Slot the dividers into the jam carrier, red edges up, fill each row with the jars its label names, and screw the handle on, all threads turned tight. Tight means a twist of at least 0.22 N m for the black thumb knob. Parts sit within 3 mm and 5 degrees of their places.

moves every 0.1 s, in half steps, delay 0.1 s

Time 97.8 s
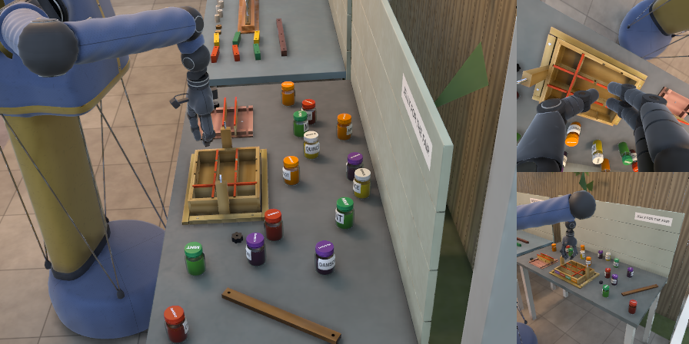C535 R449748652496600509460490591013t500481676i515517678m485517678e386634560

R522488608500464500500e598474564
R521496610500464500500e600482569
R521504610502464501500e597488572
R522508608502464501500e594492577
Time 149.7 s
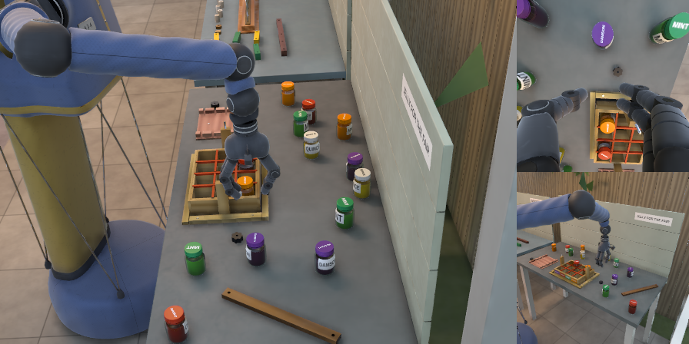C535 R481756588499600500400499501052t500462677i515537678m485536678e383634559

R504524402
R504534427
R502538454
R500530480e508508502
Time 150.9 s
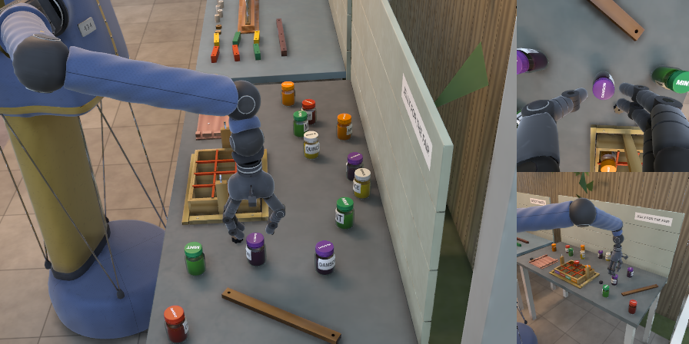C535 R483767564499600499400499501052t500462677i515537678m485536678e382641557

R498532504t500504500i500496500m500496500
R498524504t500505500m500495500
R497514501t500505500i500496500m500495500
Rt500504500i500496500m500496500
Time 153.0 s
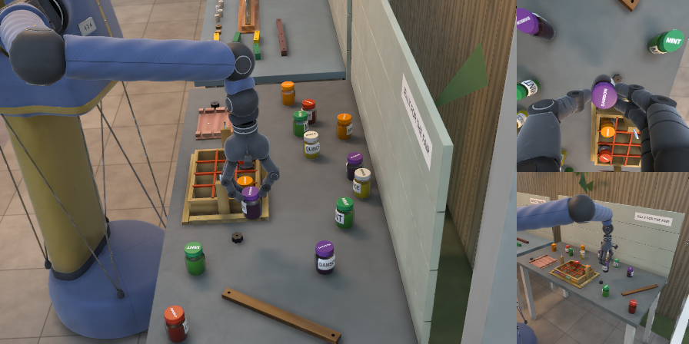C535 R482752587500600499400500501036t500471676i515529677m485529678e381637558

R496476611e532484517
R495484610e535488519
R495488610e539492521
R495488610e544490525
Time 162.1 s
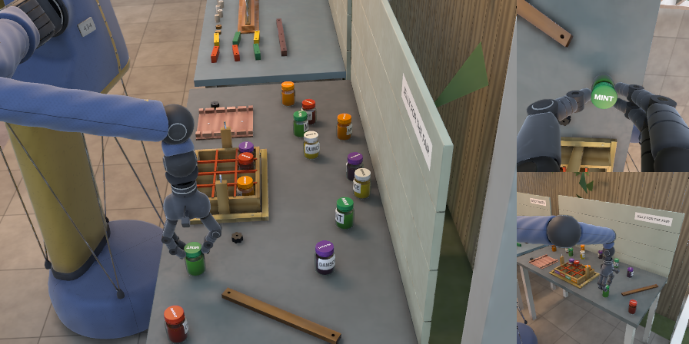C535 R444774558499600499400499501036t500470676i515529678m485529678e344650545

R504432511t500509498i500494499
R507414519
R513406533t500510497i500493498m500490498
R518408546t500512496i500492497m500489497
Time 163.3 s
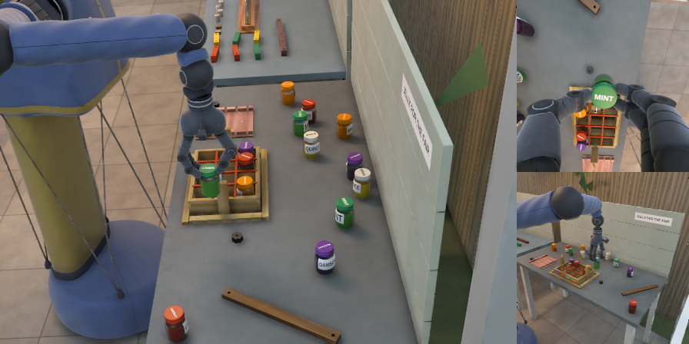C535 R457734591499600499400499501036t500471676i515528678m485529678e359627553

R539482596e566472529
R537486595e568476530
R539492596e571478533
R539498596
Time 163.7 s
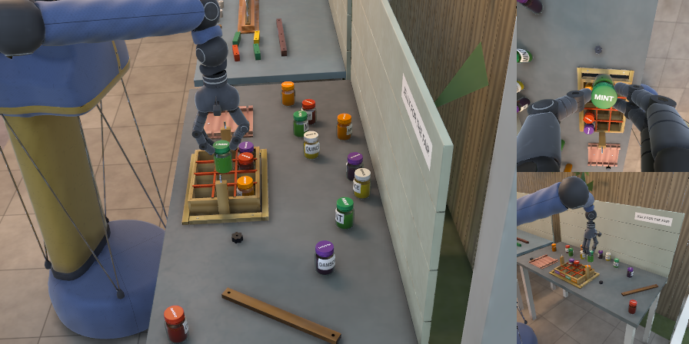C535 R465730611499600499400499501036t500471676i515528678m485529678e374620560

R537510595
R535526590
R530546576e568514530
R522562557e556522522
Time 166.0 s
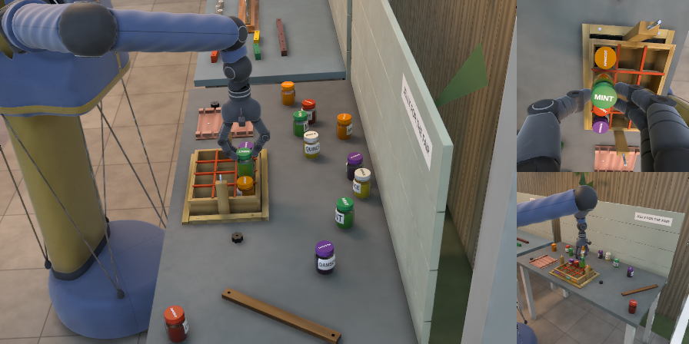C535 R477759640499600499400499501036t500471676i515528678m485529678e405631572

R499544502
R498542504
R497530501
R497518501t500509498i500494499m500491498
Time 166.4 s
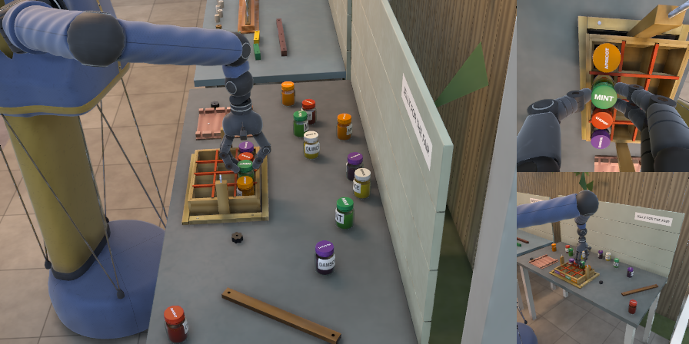C535 R477770640499600499400499501036t500471676i515528678m485529678e408637573

R498508504t500503499i500498499m500497499
R498500504t500499500i500501500m500501500
Rt500498500i500502500m500502500
Rt500498500i500502500m500502500
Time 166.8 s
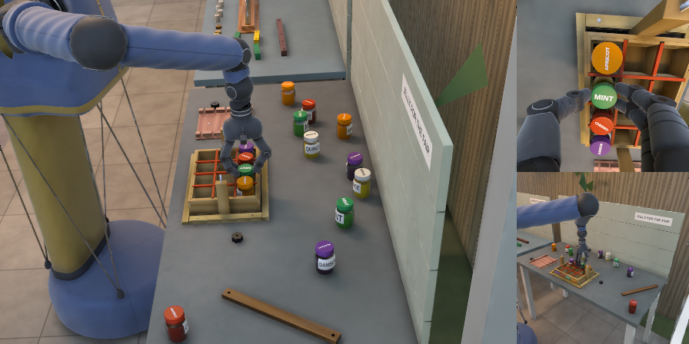C535 R477772640499600499400499501038t500469676i515529678m485530678e408638572

hold
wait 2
R499482502t500499500i500501500
R500464504t500495500i500505500m500504500
R507454514e500470509
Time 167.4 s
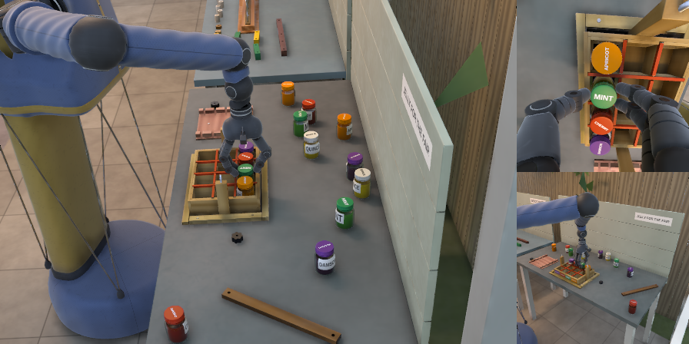C535 R477771640499600499400499501042t500467676i515531678m485532678e407638572

R515454529500498500500m500504500
R531464552500496500500i500502500
R543480573500496500500
R549494587499496502500e575492562
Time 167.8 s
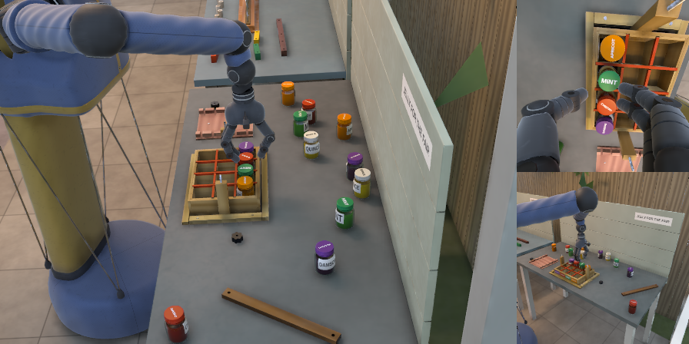C535 R480762646500600500400500499051t500463676i515536678m485536678e411632576

R552500591500496500500e578496570
R552504591500496500500e572502567
R549506587501496498500e568508567
R551506588501496498500
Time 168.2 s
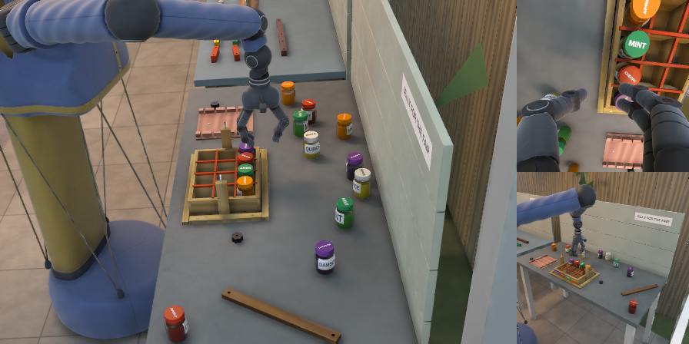C535 R491762665499600499400499496051t500463676i515536678m485537678e427631592

R551506588501496498500
R550506590501496498500
R550506590499496497500e558508578
R551504588499496497500e556506584
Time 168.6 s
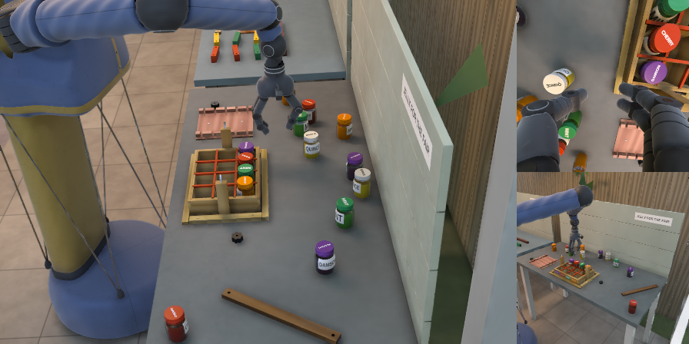C535 R502763685499600500400499493051t500463676i515536678m485537678e441634608

R551504588501494498500e550510581
R549506587e548514582
R549506585501496498500
R539504572
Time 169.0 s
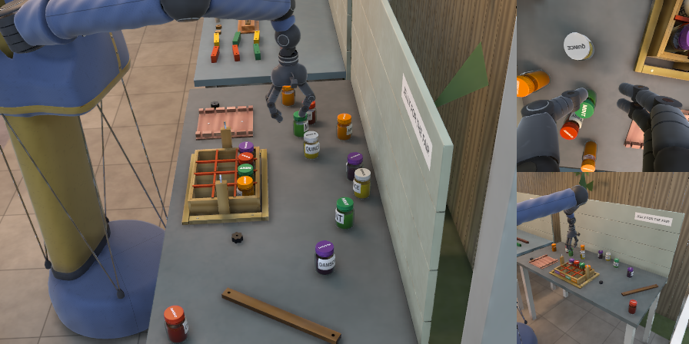C535 R514765704499600499401499490051t500463676i515536678m485537678e452635627

R530502554
R518500533501498498500
R508502517
hold
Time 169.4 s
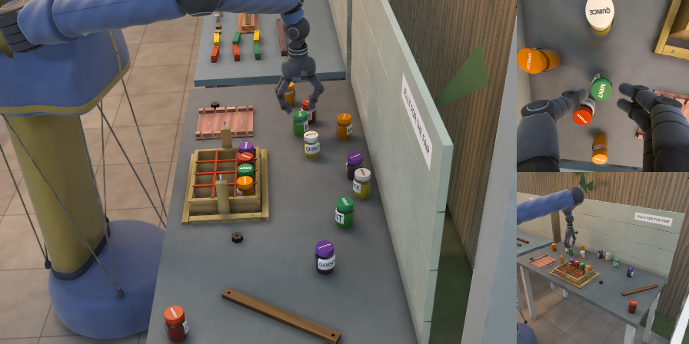C535 R521765716500600499401500488051t500463676i515536678m485537678e457638638

R501500503
hold
hold
hold
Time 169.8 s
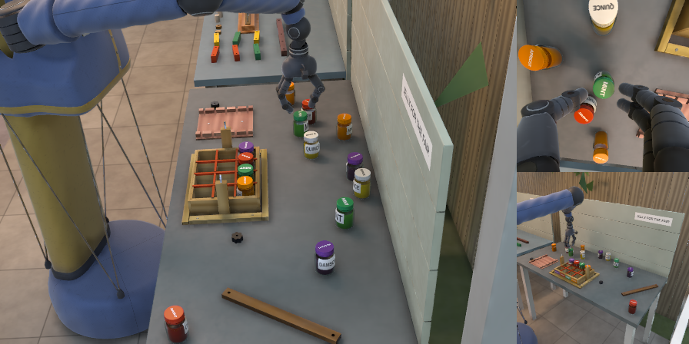C535 R521766717500600500401500488051t500463676i515536678m485537678e457638639

hold
R497500501
hold
R497500501
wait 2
R499512502
R497524501
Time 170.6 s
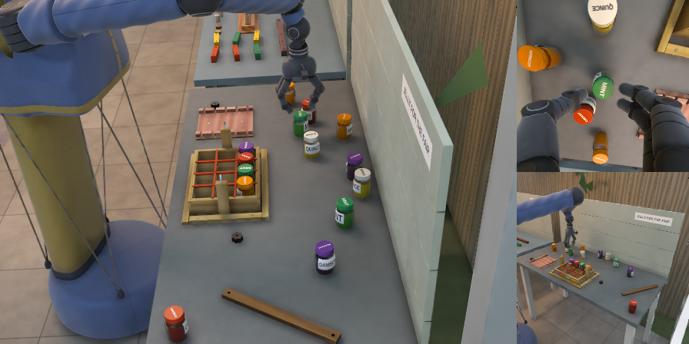C535 R521766717500600500401500488051t500463676i515536678m485537678e457638639

R497532501
R499530502498500499500t500504500i500496500m500496500
R499524502m500495500
R499516502t500504500i500496500m500495500
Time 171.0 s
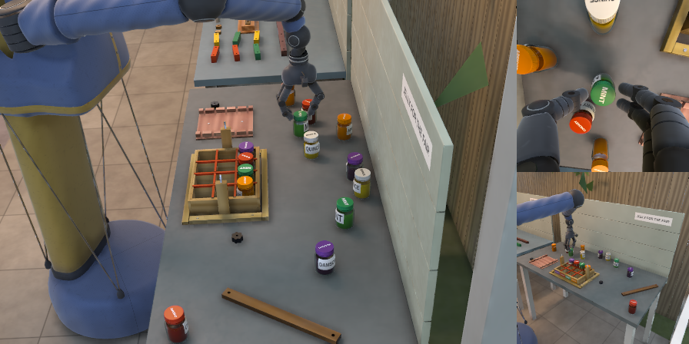C535 R521773717500600499401500488048t500464676i515535678m485535678e458642639

Rt500500501i500500501m500499500
Rt500504500i500497500m500497500
Rt500503500i500497500m500497500
Rt500505500i500495500m500495500
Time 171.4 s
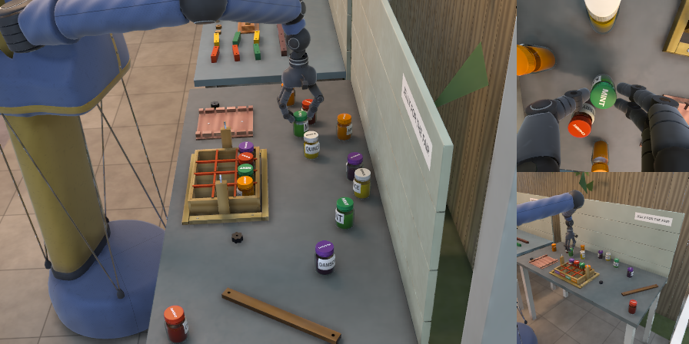C535 R521774717500600499401500488041t500468677i515532678m485531678e459643640

Rt500499500i500495500m500501500
Rt500499500i500495500m500501500
Rt500503499i500499499m500498499
Rt500510498i500496499m500493499
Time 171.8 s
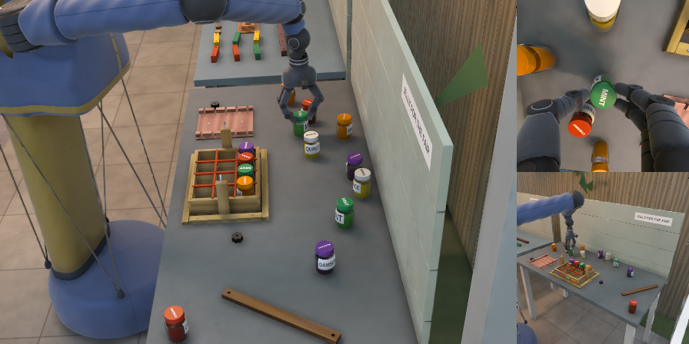C535 R521774717500600499401500488039t500467677i515528678m485531678e459643639

Rt500511498
Rt500508498
Rt500508497i500494498m500493498
Rt500509497i500492498m500491498
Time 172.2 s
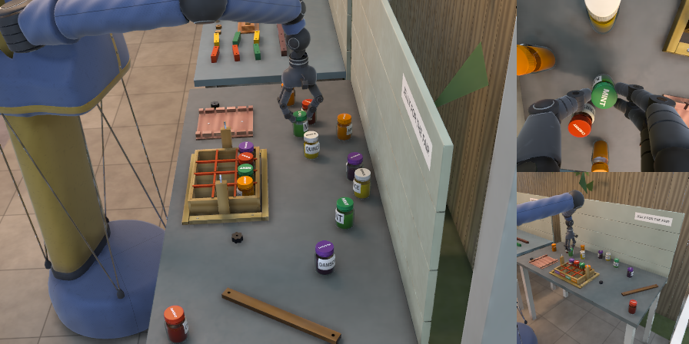C535 R521774717500600499401500488036t500470677i515529678m485530678e459643639

hold
R497496501t500510497m500491498
R497480501500498500500
R495458496500494500500t500511497i500492498
R483432481500490500500t500512496i500491497m500489497e478446476
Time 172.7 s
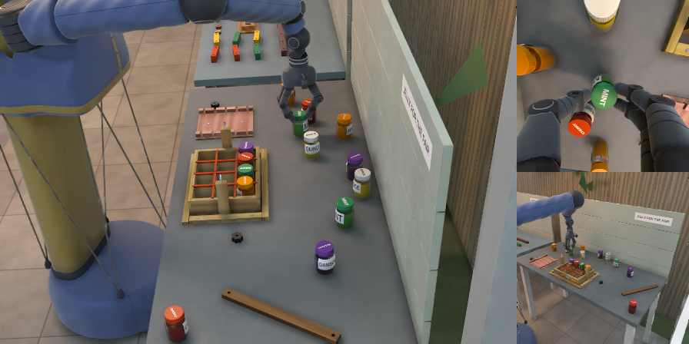C535 R521773716500600499401500487036t500470676i515528678m485529678e458643639

R467418462500488500500t500513496i500490497
R453422445500486500500
R444438432499484502500
R436452424499484502500
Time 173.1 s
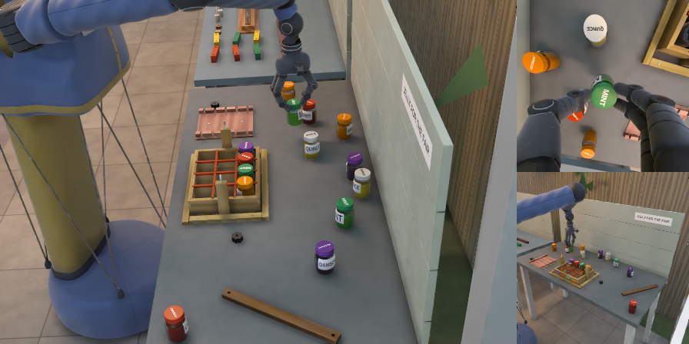C535 R515757708501600499402501478035t500471676i515528678m485529678e451630629

R431464421499486502500e440464421
R428474418499486502500e437470422
R430478418499484502500e436476421
R430482418499484502500e433482422
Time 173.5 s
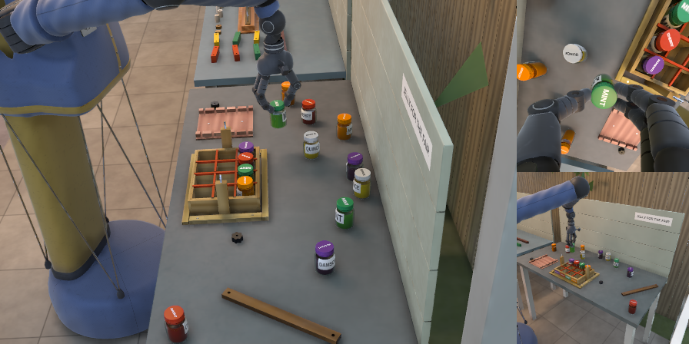C535 R501749690501600499406501467035t500471676i515528678m485529678e438622611

R428486418499486502500e429486425
R428490418499486502500e425490425
R431490417499484502500e421492428
R429492416499484502500e420496431
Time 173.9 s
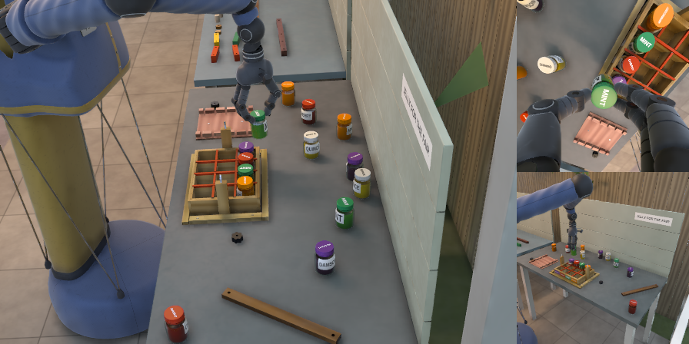C535 R486746671501600499410501457035t500471676i515528678m485529678e422619593

R428494418499486502500e417498432
R428498418499486502500e413502435
R431502421499486502500e414508439
R441506432499488502500e428514451
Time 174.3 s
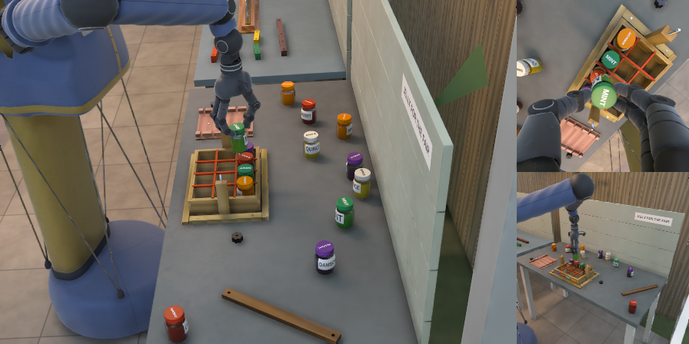C535 R471745652501600500416501446035t500471676i515528678m485529678e404618577

R456510448499490502500e446514464
R475514473499494502500e475512482
R491514491
R499506502497498501500
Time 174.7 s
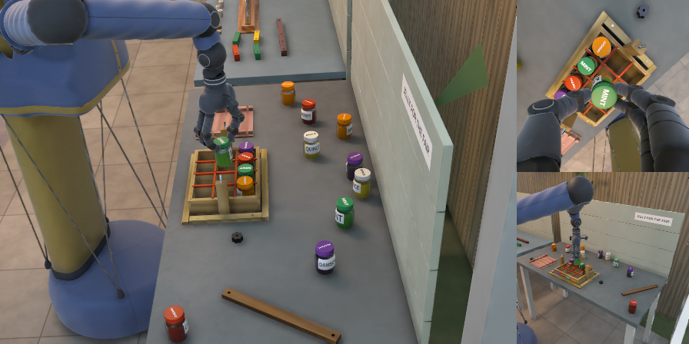C535 R461748640500600500420500440035t500471676i515528678m485529678e391621568

R498500504
hold
hold
hold
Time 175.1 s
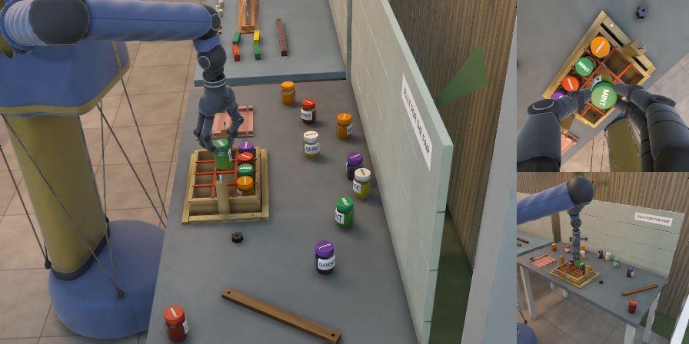C535 R461749640500600499420499439035t500471676i515528678m485529678e392622568

Rm500488496
R500498504
hold
R500498504
hold
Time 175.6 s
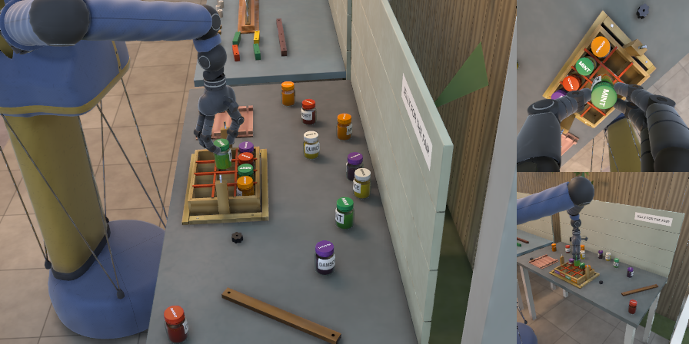C535 R461749640500600499420499439035t500471676i515527678m485529678e392622568

hold
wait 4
R498516504
R496538503
R496550503501500498500
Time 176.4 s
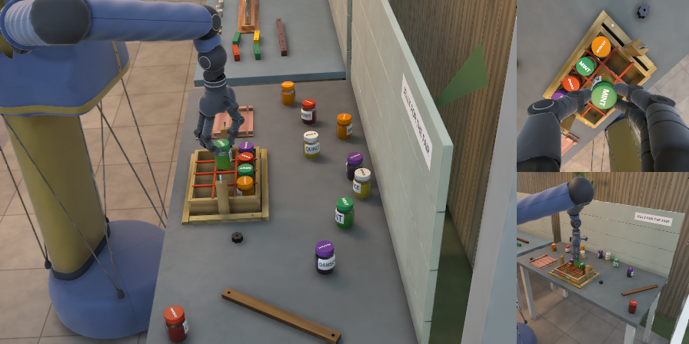C535 R461751640500600499420499439035t500471676i515527678m485529678e393622568

R496552503e511528496
R499548502
R499544502
R499544502e511546492
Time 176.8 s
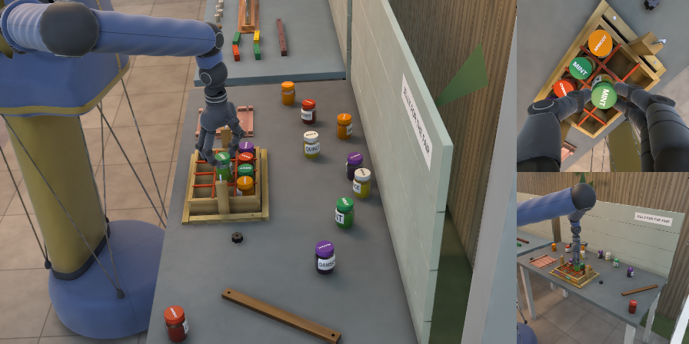C535 R461762640500600499420500439035t500471676i515527678m485529678e396629568

R496544503e505560485
R496532503e501548487
R499518502t500510497i500493498m500491497e501524494
R499506502t500503499i500498499m500497499e504506502
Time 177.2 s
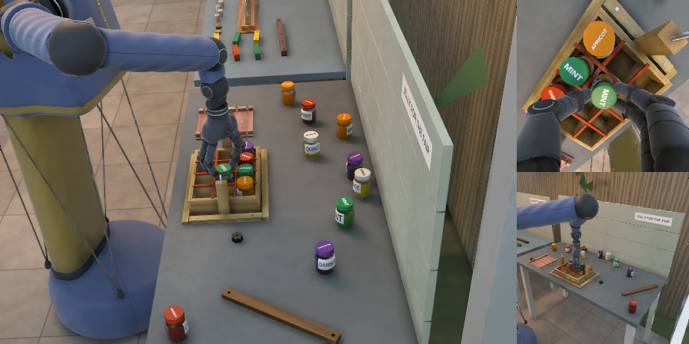C535 R461772640500600500420500439035t500471676i515527678m485529678e398639566

Rt500499500i500501500m500501500
Rt500498500i500502500m500502500
Rt500498500i500503500m500503500
hold
R498500504t500499500m500501500
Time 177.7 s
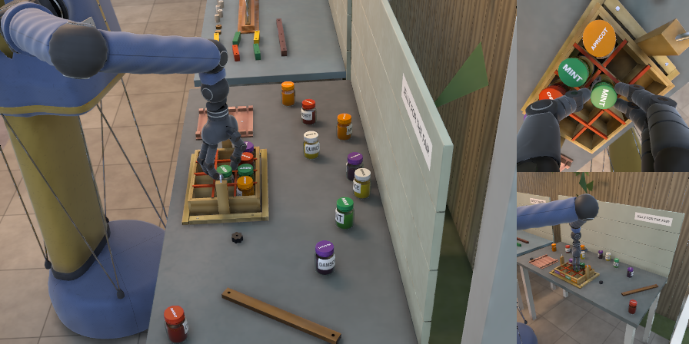C535 R461772640500600499420500439041t500467676i515530678m485532678e399639566

hold
Ri500501500
Rt500499500
Ri500501500
hold
hold
R497498501
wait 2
R499500502
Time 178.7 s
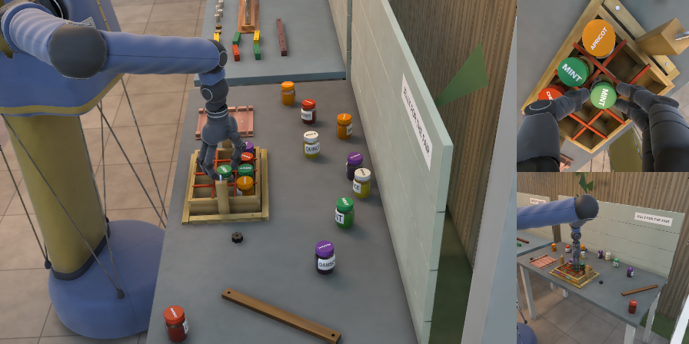C535 R461773640500600499420500439044t500466676i515532678m485532678e398639566

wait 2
R499480502
R501462503500502500500t500496500i500504500m500504500
R507450503500512500500
R521448503500522500500
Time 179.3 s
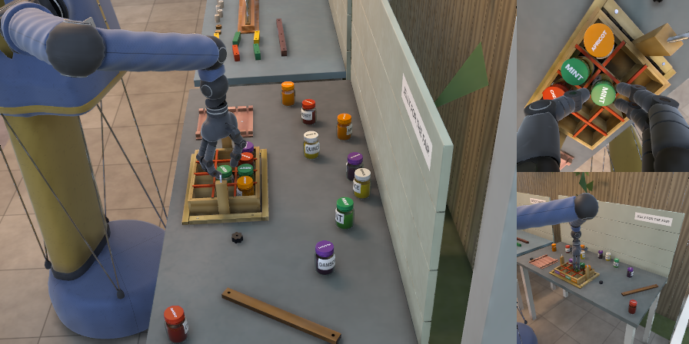C535 R461769640500600500420500440045t500465676i515533678m485533678e397637566

R544464505502528501500i500502500
R565482508502532501500e535492523
R577494510503536499500e544498528
R580500509501536498500e545506526
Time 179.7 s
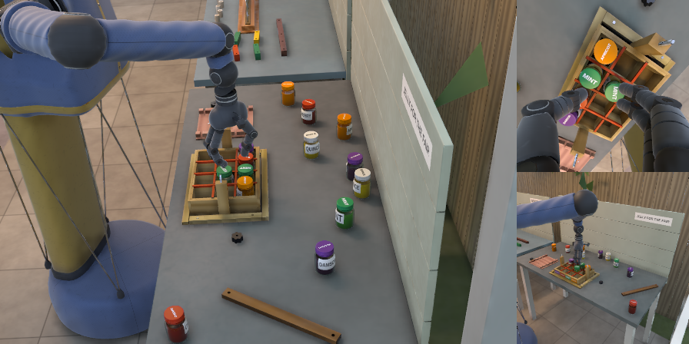C535 R470761641500600501410500457051t500462677i515536678m485536678e400634569

R578504508501536498500e545512526
R578506508501536498500e546514528
R578504508501536498500e544514528
R577504510502536496500e545516530
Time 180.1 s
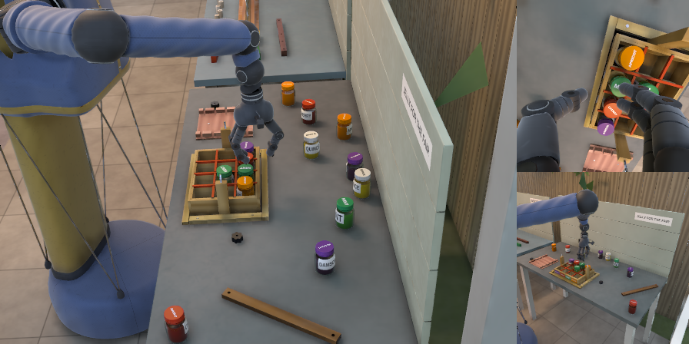C535 R488762643501600502401501484052t500462677i515537678m485536678e411636575

R578504508502536496500
R578504508502536496500
R578504508501536498500
R578502508499536497500
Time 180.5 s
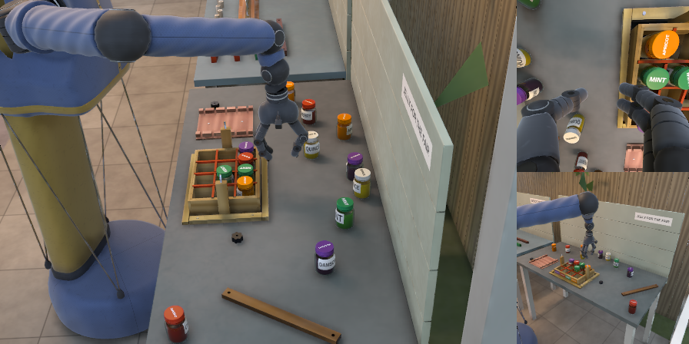C535 R505763645502600503401502512052t500462677i515537678m485536678e421639582

R577504510500534496500e546516539
R579502511500534496500e545516541
R580504509500536496500e546520544
R578504508500536496500e547522546
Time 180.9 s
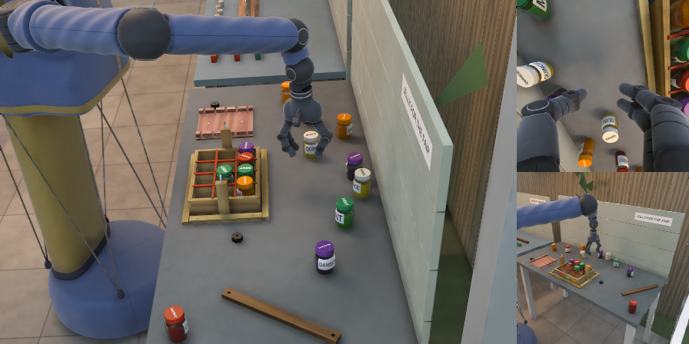C535 R523764646504600503408503538052t500462677i515537678m485536678e431643592

R578504508500536496500e546522548
R577504510499536497500
R577504510499536497500
R575502509500534496500
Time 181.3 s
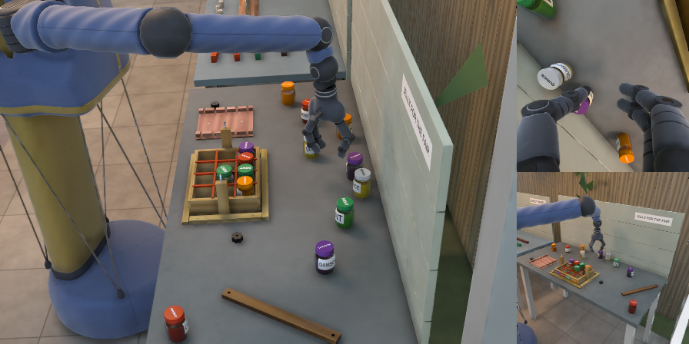C535 R541765648506600502422504562052t500462677i515537678m485536678e441648603

R563504507498528495500
R548502505497522496500
R529500505499514497500
R514500504499506497500
